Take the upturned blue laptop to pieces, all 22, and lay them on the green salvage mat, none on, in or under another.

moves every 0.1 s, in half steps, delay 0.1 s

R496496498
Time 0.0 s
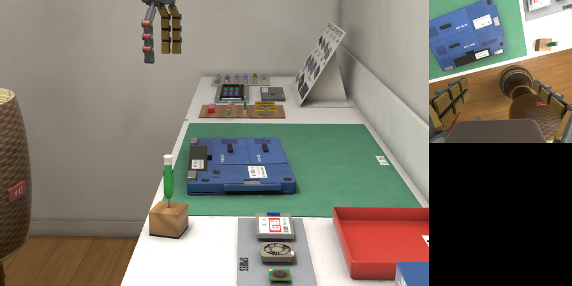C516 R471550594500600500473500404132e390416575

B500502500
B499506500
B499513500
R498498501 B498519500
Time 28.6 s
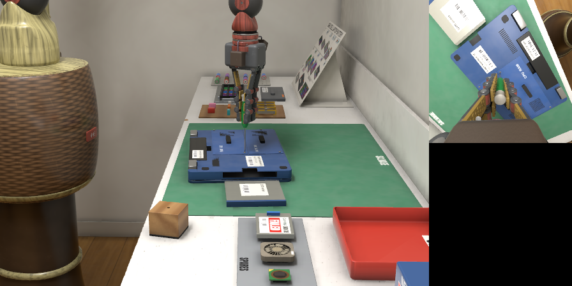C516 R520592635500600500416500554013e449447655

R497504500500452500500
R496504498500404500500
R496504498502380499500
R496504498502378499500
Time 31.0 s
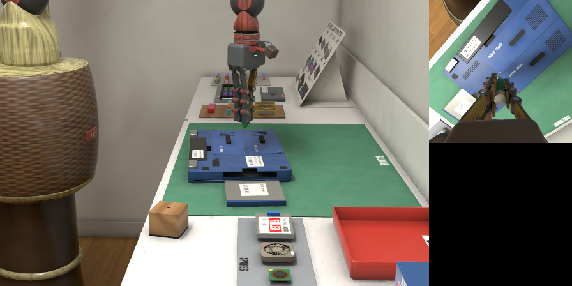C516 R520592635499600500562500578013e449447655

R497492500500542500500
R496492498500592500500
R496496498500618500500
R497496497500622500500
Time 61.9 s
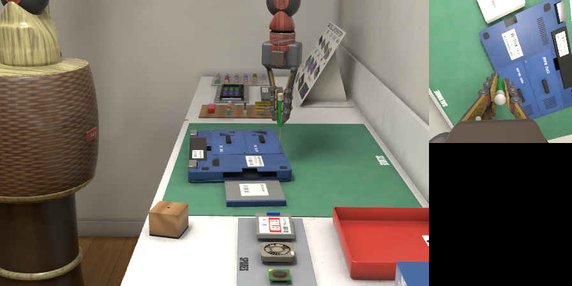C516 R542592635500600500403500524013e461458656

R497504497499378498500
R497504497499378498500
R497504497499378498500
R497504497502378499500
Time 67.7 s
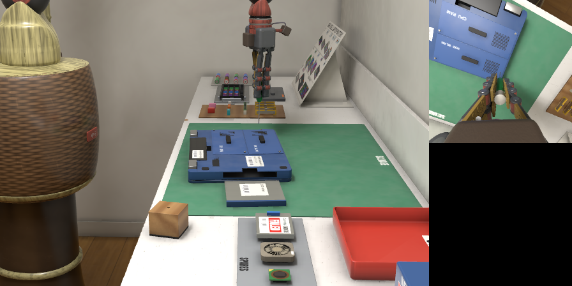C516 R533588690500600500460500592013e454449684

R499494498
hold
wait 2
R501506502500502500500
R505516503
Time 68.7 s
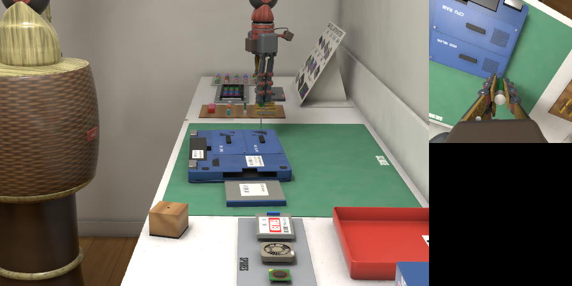C516 R535593691500600500461500592013e456452684

R496514498
hold
hold
R496522498500450500500
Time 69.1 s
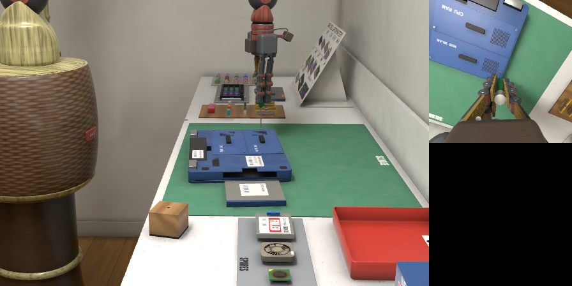C516 R535593691500600500461500592013e457453684

R496528498502400499500
R495528497500378497500
R495528497502376496500
R495530497503376497500
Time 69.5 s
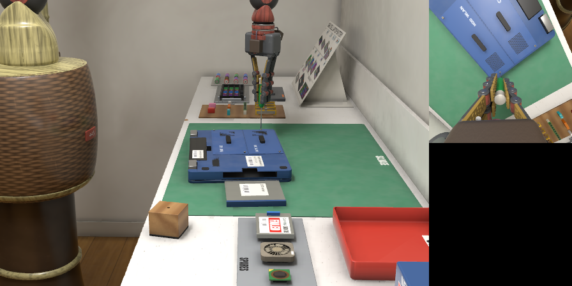C516 R535593691499600500413500548013e458453684

R495530497502374499500
R495530497500374497500
R493530498502376496500
R493530495502376496500
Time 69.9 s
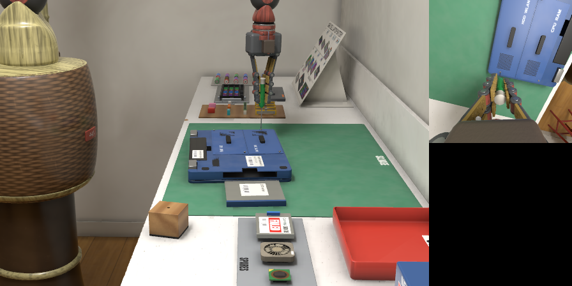C516 R535593691499600500407499462013e458454684

R495528497502376496500
R495522497502374496500
R495514497502374496500
R496508498502376496500
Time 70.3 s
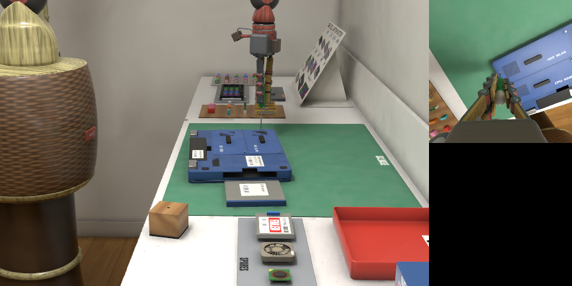C516 R535593690499600500471500404013e458454684

R496504498500376497500
R496504498500374497500
R496504498502374496500
R496504498502376496500
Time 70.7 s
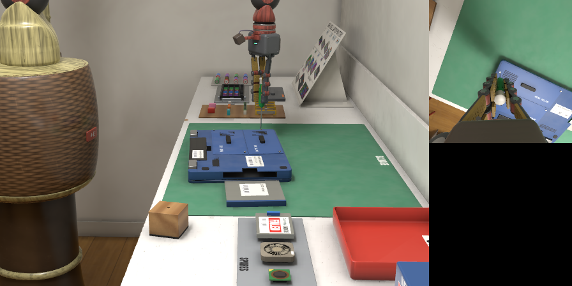C516 R535592690499600500556501417013e457453684

R497504500500376497500
R497504500499376498500
R497504500499374498500
R497504500502374499500
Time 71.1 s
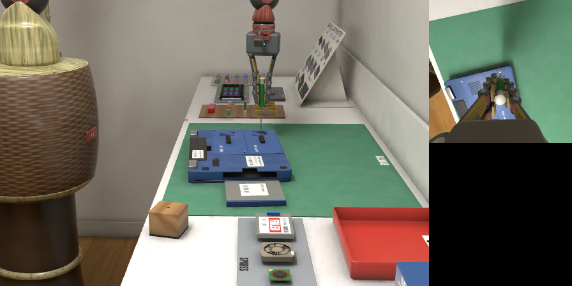C516 R535592690499600500600501491013e457453684

R497504500502376499500
R494504500502376499500
R494502500500382497500
R494498500500424497500
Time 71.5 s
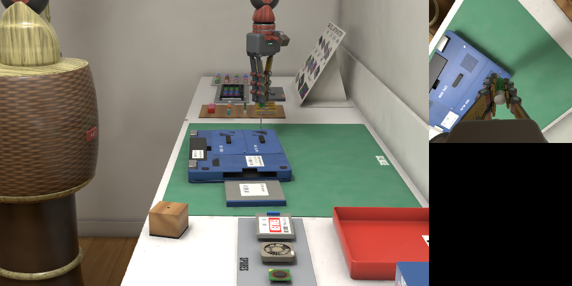C516 R535592691499600500570501572013e457453684

R496492498500478500500
R499490498500544500500
R499492498500594500500
R496494498500618500500
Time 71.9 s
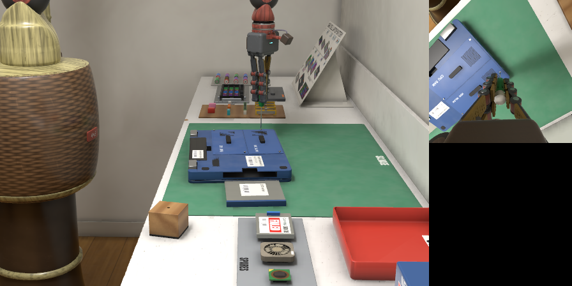C516 R536592691500600500570500571013e456452684

R496496495500622500500
R497496497499622498500
R497496497500622500500
R496496498500622500500
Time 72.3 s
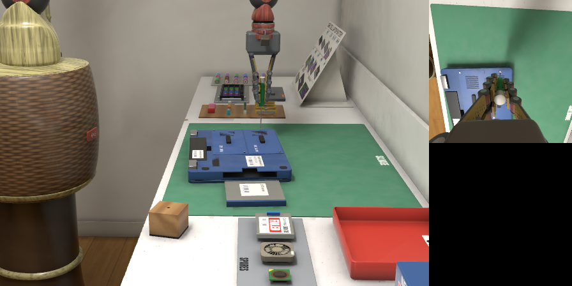C516 R535592690500600500600500492013e456452684

R497496497500622500500
R496496498498624501500
R496496498500624500500
R496496498500622500500
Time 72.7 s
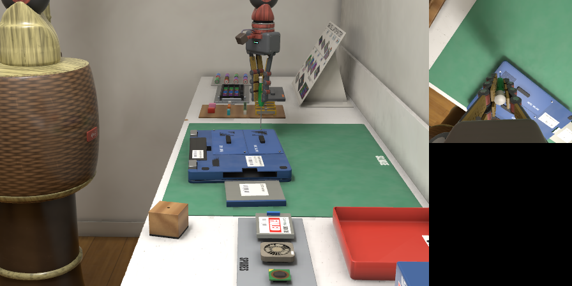C516 R535592690499600500556500417013e456452684

R496496498500622500500
R496496498500624500500
R496498498500624500500
R496498498500624500500
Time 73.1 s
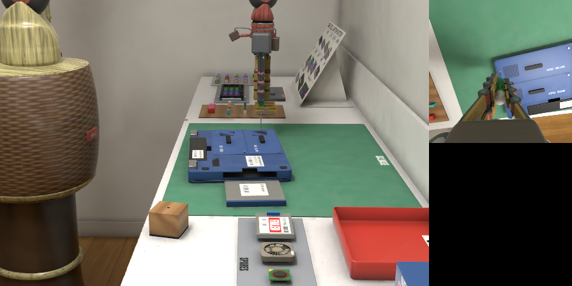C516 R535592690500600500471500404013e456452684

R496496501500622500500
R496496501500622500500
R497496500500624500500
R497498500500624500500
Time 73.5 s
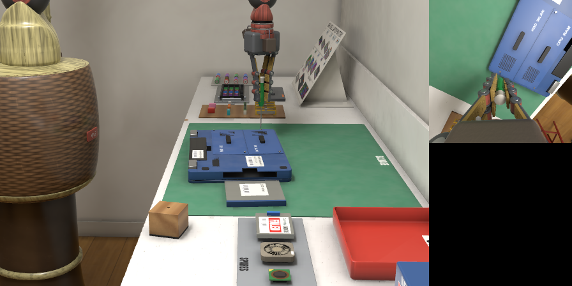C516 R535592690500600500408500462013e456451684

R497500500500620500500
R497504500500606500500
R497506500500586500500
R497502500500552500500
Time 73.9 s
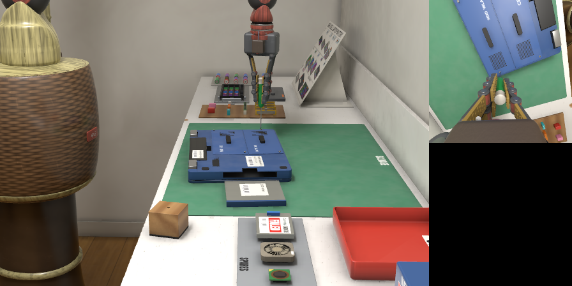C516 R535592691500600501409500541013e456452684

hold
hold
R496504498500500500500
hold
hold
